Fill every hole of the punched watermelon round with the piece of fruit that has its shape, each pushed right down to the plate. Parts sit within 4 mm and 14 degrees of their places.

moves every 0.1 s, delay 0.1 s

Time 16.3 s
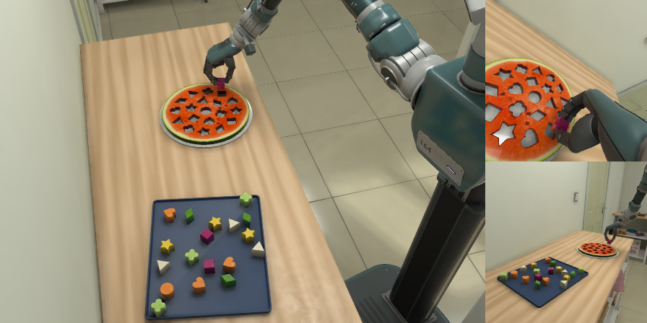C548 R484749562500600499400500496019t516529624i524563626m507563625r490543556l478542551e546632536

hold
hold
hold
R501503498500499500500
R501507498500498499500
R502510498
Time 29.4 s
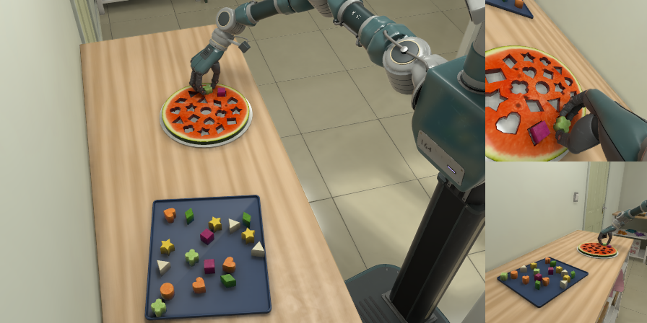C548 R472758564501600501418501443027t516526624i524569625m506569625r490542556l478542551e557669553

R500478488499499500500t499495500i500504500m500503500r500498506l500499503e508499505
R499474476500498500500t500498500r500499504l501498506
R496478461500495500500r500500503
R495487450500492500500i500499500r500500502
R493493445500491500500r500500502l500500502
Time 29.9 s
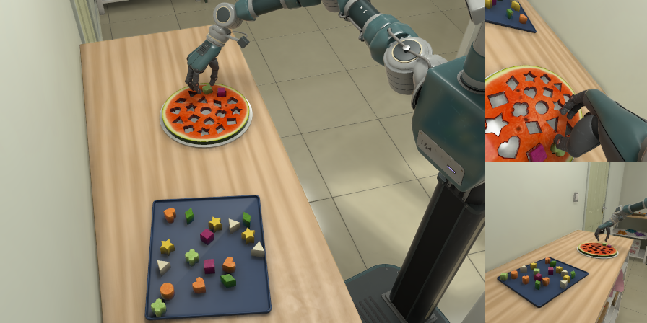C548 R470748549500600501422501438036t515521624i524572625m506572625r490540562l479539558e562666555

R493496444500491500500r500500502l500500502
R493498444500490500500r500500502
R493499444500490500500r500500502
R493500444499491500500
R493499444499491500500
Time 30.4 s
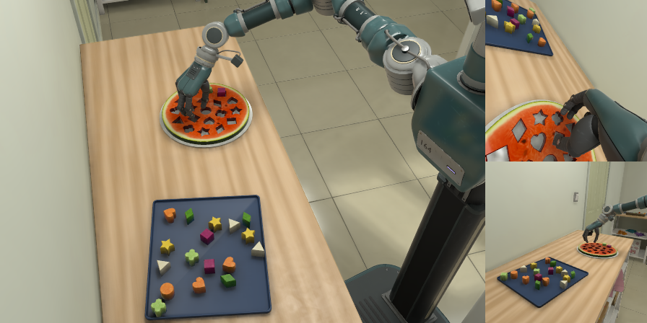C548 R466747520500600500434500425036t515521624i524572625m506572625r490540565l479539560e556668553

R494499445500490500500
R494499445500490500500
R494499445500491500500
R494499444500491500500
R493499444500491501500
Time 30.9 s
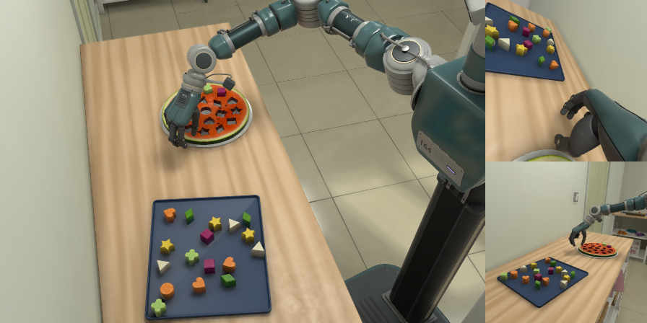C548 R462747490500600500448501414036t515521624i524572625m506572625r490540565l479539560e544674546

R494499445499490501500e473510478
R494499445499490500500e471508474
R493499445500491500500
R493501445500491501500
R494502446500491501500
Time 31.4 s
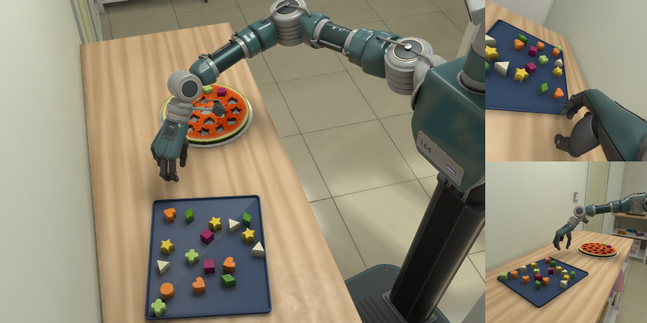C548 R457747461500600500464500407036t515521624i524572625m506572625r490540565l479539560e529680532

R495504451500492500500
R496506458500495500500
R497508471500497501500
R499508484
R501505493
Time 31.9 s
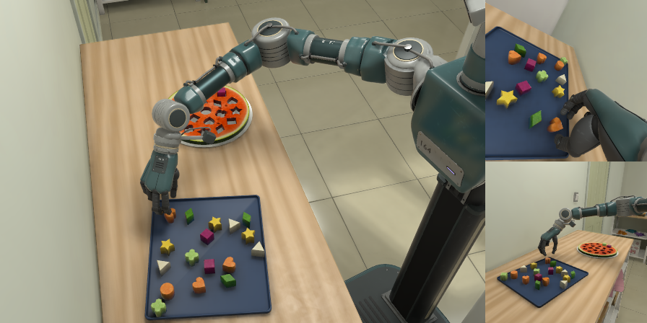C548 R455751442499600500473500404036t515521624i524572625m506572625r490540565l479539560e520684518

hold
hold
hold
R502502500499501500500e499500499
R502506500e499500499
R502510500
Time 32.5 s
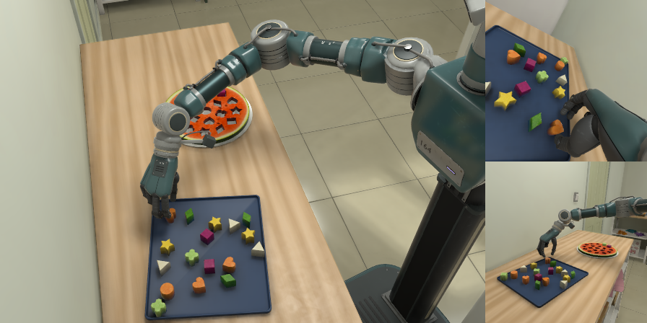C548 R455752441500600499472499404036t515521624i524572625m506572625r490540565l479539560e520684518

R502512500
R502511499
R501508499
hold
hold
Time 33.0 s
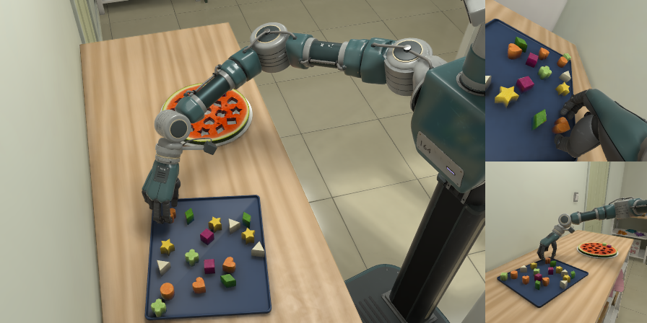C548 R455758441499600499472499404036t515521624i524572625m506572625r490540565l479539560e520686517

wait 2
Rt500502500i500497500m500498500
Rt500505500i500495500m500496500
Ri500495500m500496500
Rt500504500i500495500m500496500
Rt500504500i500495500m500496500
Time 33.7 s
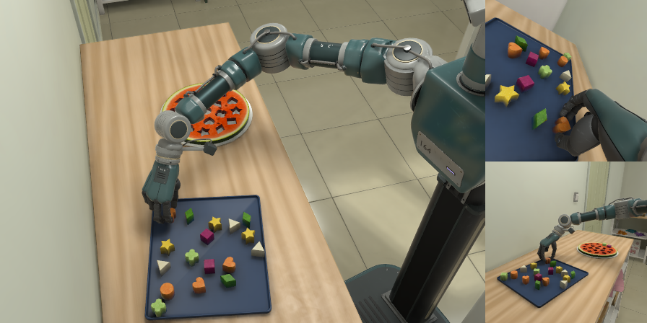C548 R455758441499600499472499404028t515525624i524567625m506568625r490540565l479539560e520686517

Rt500499500i499500500m500496500
R502500499m500496500
Rm500496500
Rt500502500i500498500m500501500
Rt501507499i500496499m500500499l500500499
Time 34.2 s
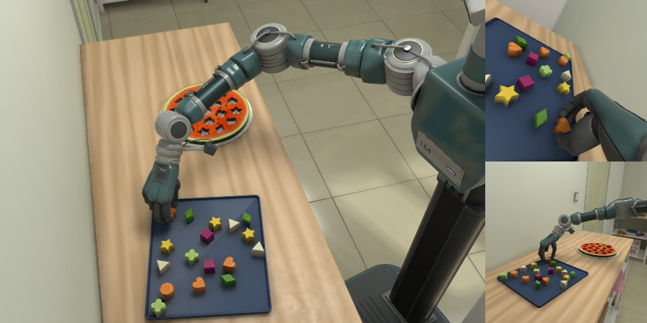C548 R455758441499600499472499404026t515524624i523567626m506563625r490540565l479539560e520686517

Rt501509498i500495499m500499499r500500497l501500497
Rt500506499i500497499
Rt500506499i500496499
Rt500507499m500497499r500500497l500500497
R501498500
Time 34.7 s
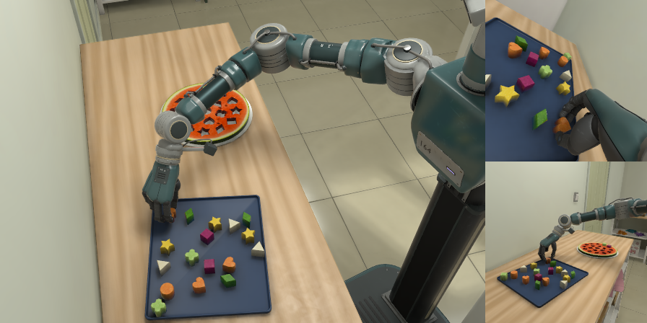C548 R455758441499600499472499404024t515526624i524565625m506564625r490540563l479539557e520686517

R501493500i499495499m500496499r500500497
R501485500t501507498r500500497l501501498
R503475504500501500500
R505469511500502500500t502508498r500501498l500501498
R508473524500507500500
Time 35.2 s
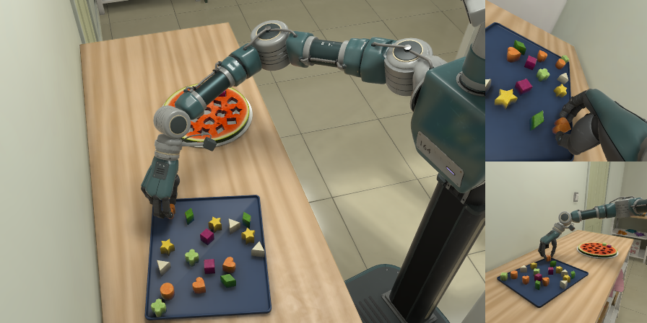C548 R455751443499600499471499404023t514526624i524565625m506563625r491540559l479540553e522683521

R510482535500513500500r499501499l500501499
R511490540500517500500t501509498r499501499l500501499
R511495539500518500500t501510498i499495499
R511498537501518500500t501511498i499494499m500496499r500501499l500501499
R510498537501518499500i499494498r500501499
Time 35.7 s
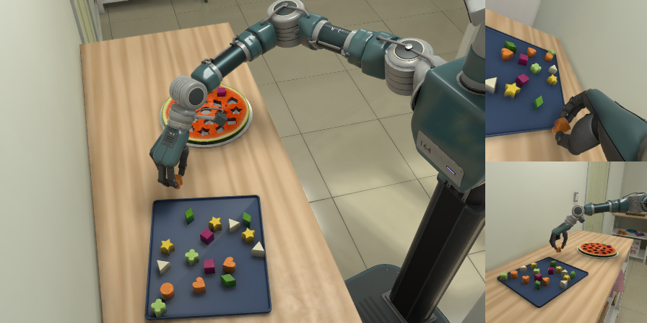C548 R460744462499600499447499415022t515527624i524565626m506563625r490541557l478541552e534677537

R510498537500518499500i499493498m500495498
R511499538500518500500r500501499
R511500538500518500500
R511500538500518500500
R510499537500518500500
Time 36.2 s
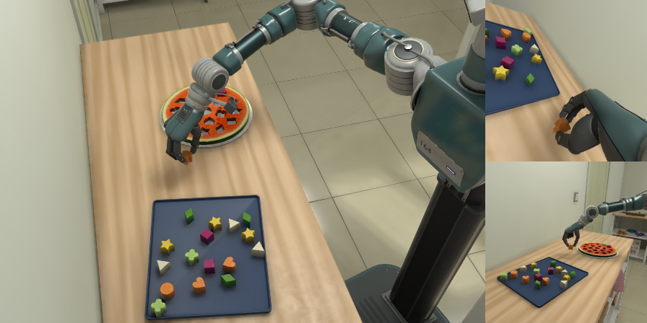C548 R465743482500600499422499437022t515527624i524565625m506563625r490542556l478542551e548672548

R511499537501518500500
R511500537501518500500
R510500537500518500500
R510499537500518500500
R510500538500518500500e521495509
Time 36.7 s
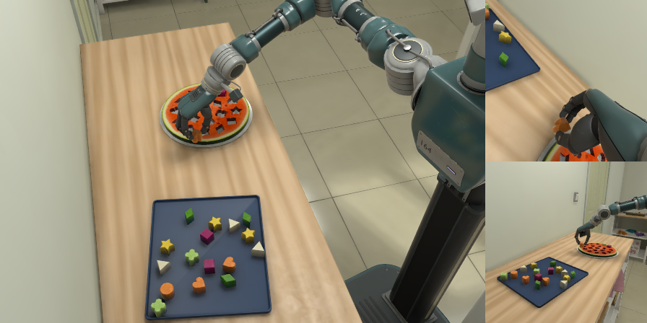C548 R469744502499600499406499466022t515527624i524565625m506563625r490543556l478542551e560667555

R511501538500518500500e520498508
R511502537500517500500
R510504536501515500500
R510507533501512500500
R507508524500507500500
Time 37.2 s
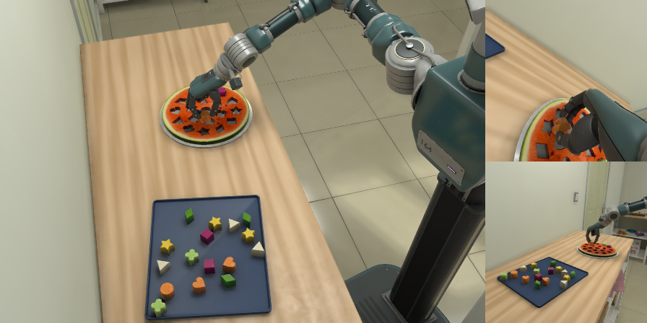C548 R474745523499600500400499496022t515527624i524565625m506563625r490543556l478542551e570665558

R504508514
R502505505
hold
hold
hold
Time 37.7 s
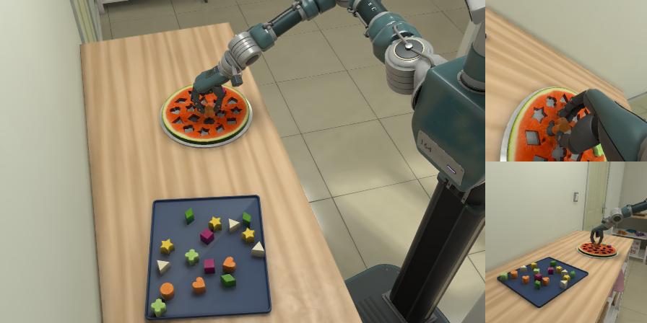C548 R475748528499600499400499500022t515527624i524565625m506563625r490543556l478542551e571665558

hold
hold
R501500498
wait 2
R501499499
hold
R500500499500501500500
R500503499500503500500
R499506499500505501500
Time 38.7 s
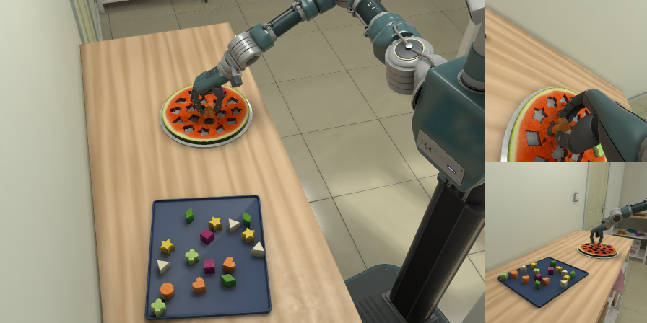C548 R475749528500600499400500501022t515527624i524565625m506563625r490543556l478542551e570665558

R500509499
R501510500
R501511500
R501511499t501512497m500496499
R501509499
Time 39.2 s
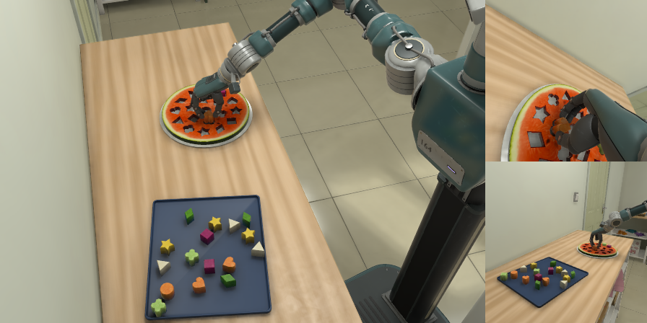C548 R474754528499600499400499504022t515527624i524565625m506563625r490543556l478542551e567666557

R501508500501501500500
R501509500
R501508499
R501505499
R501503499
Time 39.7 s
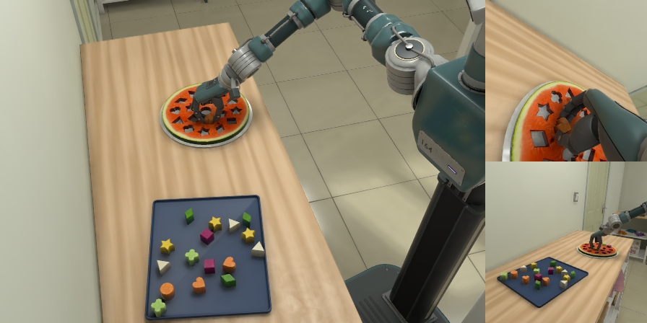C548 R475757528499600500400499505022t515527624i523564625m506563625r490543556l478542551e566667557

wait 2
Rt501506499i500497500m500498500
R501502499t500499500i500499500m500499500
R501501499i500501500m500501500
R501500499t500499500i500502500m500502500
Rt500499500i500503500m500503500
Rt500498500i500503500m500503500
Rt500497500m500503500
R501498499
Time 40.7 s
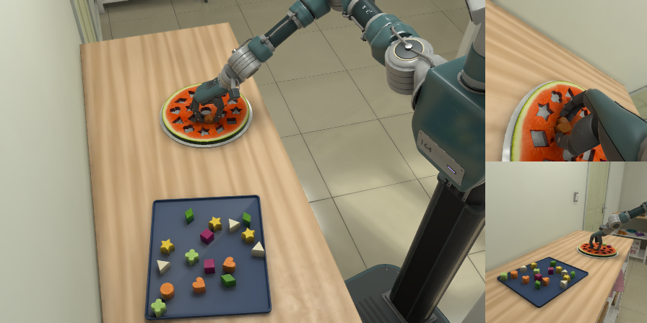C548 R475758528499600500400499505028t515524624i524568626m506566625r490543556l478542551e566667557

R501493499t501500500i500502500m500503500r500498502l500499501
R502486497t500501500r500498506l501498505
R504479489500498500500r500500505l500499503
R506476478500495500500t500501500r500499504l500499506
R508481465500490500500r500500502l500499504
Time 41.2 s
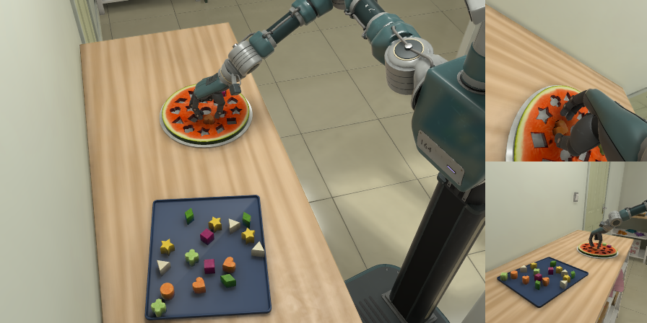C548 R476750524499600500400499502032t515523624i524570626m507570625r490541561l478540555e569665558

R509488456500485500500r500500502
R510494453500482500500r500500502l501499502
R510497453500481500500r500500502e490506497
R510499453500481500500r500500502
R510499452500481500500r500500502
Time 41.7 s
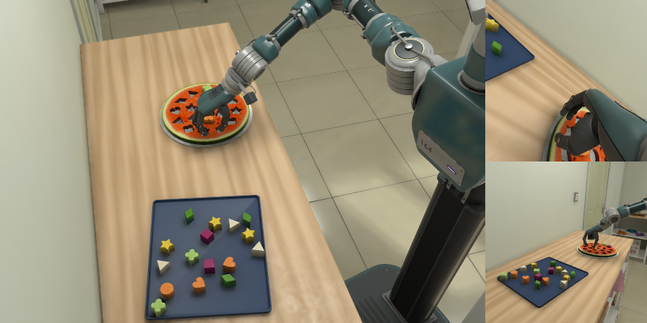C548 R480746502499600500403499474031t515524624i524570626m507570625r490540564l479539559e566666557

R511500452500481499500
R511500452499481499500
R511500453500482500500
R511499453500482500500
R511500453500481500500
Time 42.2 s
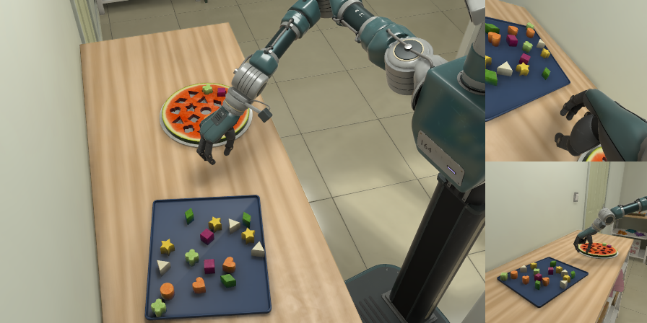C548 R486746475499600500420499440031t515524624i524570626m507570625r490540566l479539559e554670552

R511500454500481500500
R511500453500481500500
R511500453499481500500
R511501453499482500500
R510502454500482500500e472508477
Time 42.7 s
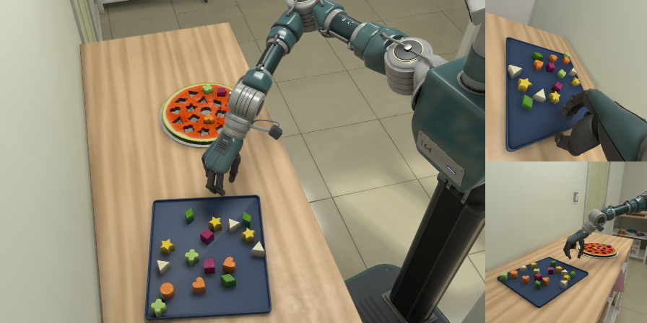C548 R491747450500600499445499416031t515524624i524570626m507570625r490540566l479539559e540676543

R510504457500485500500
R509506462500489500500
R508509473500494500500
R505508484
R503505494
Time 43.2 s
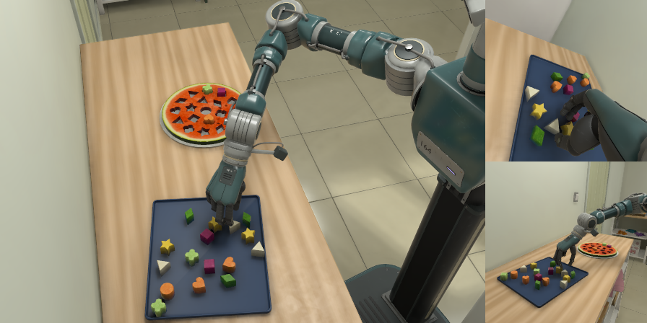C548 R495750433500600500461500408031t515524624i524570626m507570625r490540566l479539559e530679533

hold
R501500500500500500500
hold
hold
R502502500500499500500
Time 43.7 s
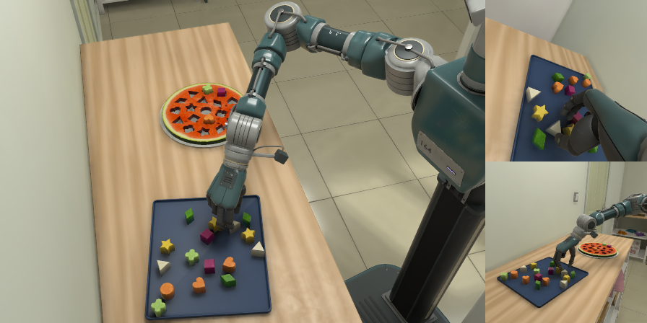C548 R495751433500600499461499408031t515524624i524570626m507570625r490540566l479539559e529680531

R502506500
R502511500
R502513499
R502511499
R501508499
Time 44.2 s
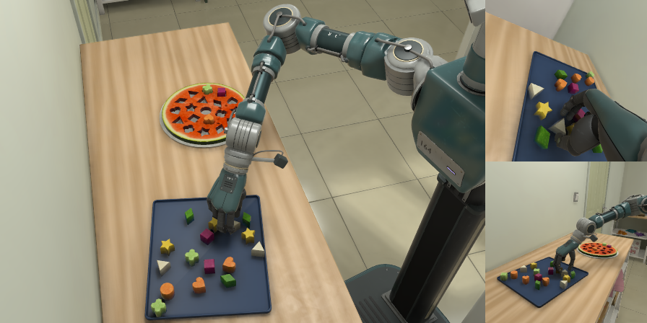C548 R495756433500600499462499408031t515524624i524570626m507570625r490540566l479539559e529682531

R501504500
hold
R502499500500500501500
hold
hold
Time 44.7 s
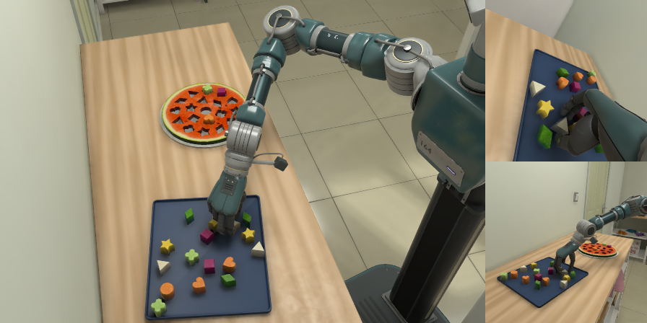C548 R495757433499600499462499408031t515524624i524570626m507570625r490540566l479539559e529682531

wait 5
Rt500506500i500494500m500495500
Rt500511500i500489500m500489500
Rt500504500i500497500m500499500
Ri500498500m500499500
Rt500501500i500498500m500499500
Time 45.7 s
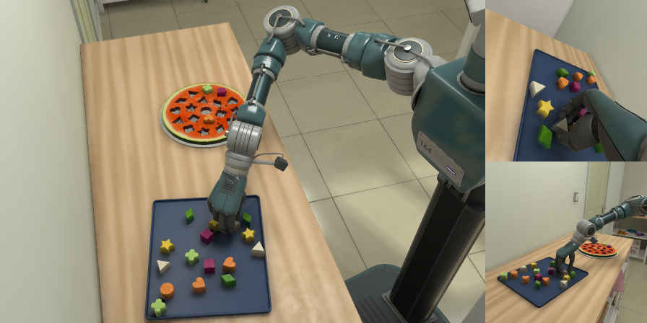C548 R495757433500600499462499408020t515529624i524564626m507565625r490540566l479539559e529682531

Rt501506499i499494499m500495499
Rt501510497i499493498m500494498r500500497l500500498
Rt500501500i500498500m499500500r500500501l500501500
Rt500504499i500497499m500499500r499500500
Rt500508498i499495499m500497499r500500499l500501499
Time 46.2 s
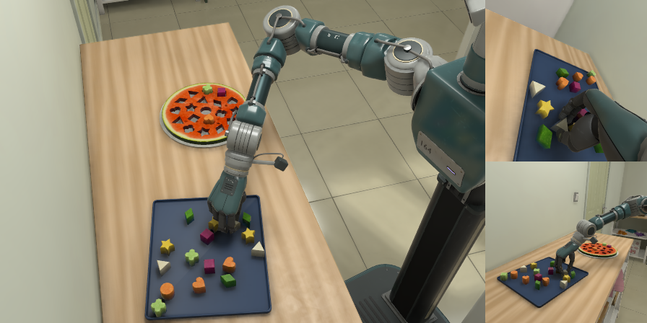C548 R495757433500600499462499408016t515531624i524561626m506563625r490540565l479539559e529682531

Rt501512497i499493498m500495498r500500497l501500497
Rt501508498i499496499m500497499l501500497
Rm500497499r500500497l501500498
Ri499496498r500500497l500500498
Rl500500498
Rt501508498m500496499r500500497l500500498
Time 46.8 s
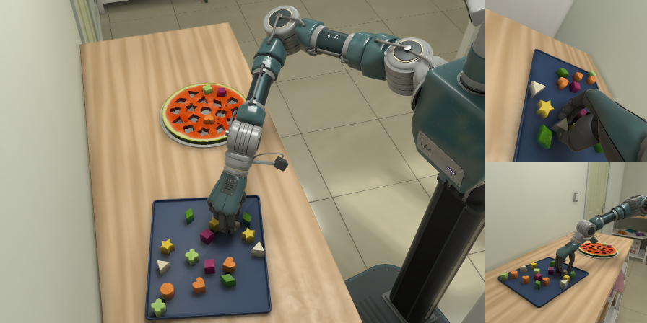C548 R495757433500600499462499408014t515532624i524560625m507562625r490540561l479540555e529682531

Ri499495499l500501498
Rr500501497l500501498
R502496500l500501498
R502490500t502509497m499496498
R500481502r499501499l500501499
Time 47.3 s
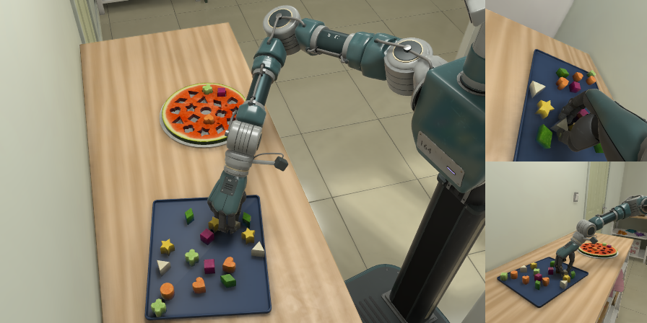C548 R495757433500600499462499408014t515532624i524560626m507562625r490541557l479541552e529682531

R499471506l500501499
R494470518500502500500t501509498i499494498r499501499
R487477533500506500500r500502499
R482486545500510500500
R480493549500512500500
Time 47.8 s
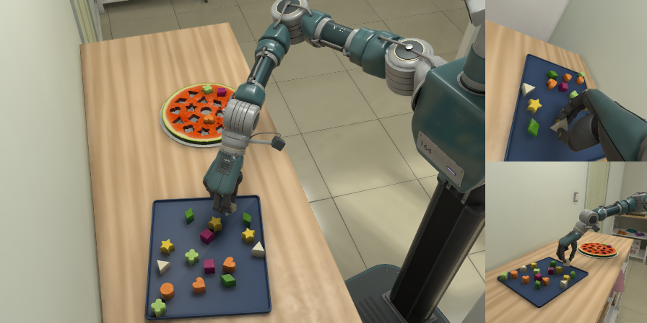C548 R491744443499600499456499410013t515532624i524560625m506561625r490543556l478542551e537676540

R479496549500512500500t500507498i499496498m500498499
R479498548500512500500i499496499
R479499549501512500500
R479500549501512500500
R479499549500512500500
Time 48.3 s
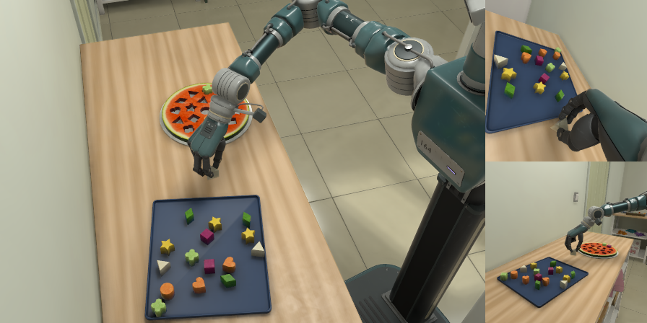C548 R478743470499600500437499422014t515533624i524560626m506562625r490543556l478542551e548672549

R480499549500512500500
R480499549501512500500
R480499548501512500500
R479499548500512501500
R479499548500512501500t501508498i499494498m500496499
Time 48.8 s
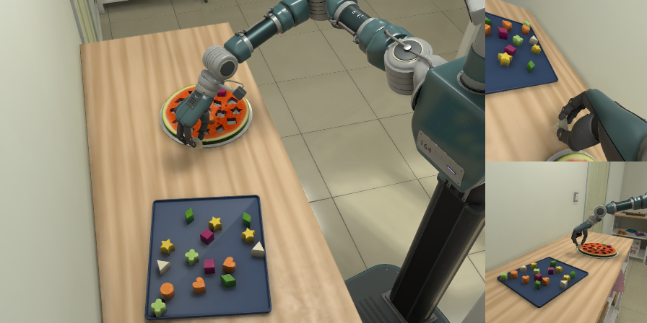C548 R466743496500600500422500438013t515533624i524560626m506562625r490543556l478542551e554670552

R479500549501512500500
R480502548501512500500t501509498
R481504545500510501500i499494498
R483506540500508501500
R488508530501506500500t501510497m500496498
